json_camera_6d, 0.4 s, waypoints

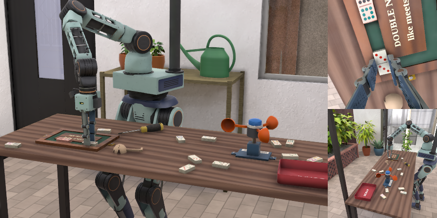R -289 115 1816, 0 97 25, 36 -23 91, 27. Base. Camera 590, 0 -97 -24
{"arm": {"position": [-0.289, 0.115, 1.816], "rotation": [-0.934, -0.091, 0.346, 0.358, -0.230, 0.905], "gripper": 0.027}, "base": [0.000, 0.000, 0.000]}

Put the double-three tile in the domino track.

{"arm": {"position": [-0.289, 0.115, 1.816], "rotation": [-0.934, -0.090, 0.346, 0.358, -0.231, 0.905], "gripper": 0.046}, "base": [0.000, 0.000, 0.000]}
